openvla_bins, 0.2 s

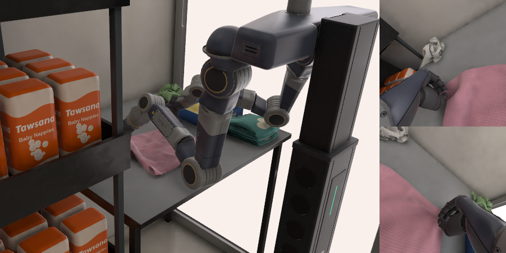R -77 0 1700, -9 88 46, -73 -37 58, 0, tips 17 45 121, 21 59 125, 4 58 124, -13 55 121, -28 57 109. L -249 82 1508, -10 89 45, 96 21 -20, 0, tips 16 -44 121, 21 -58 124, 4 -59 124, -13 -56 122, -28 -58 109. Base. Camera 1560, 6 -90 -44

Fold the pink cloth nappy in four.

128 128 128 128 128 128 0 128 128 128 128 127 128 128 127 128 128 127 128 128 127 128 128 128 128 128 128 128 0 128 127 128 128 128 128 128 128 128 128 129 128 128 128 128 128 128 128
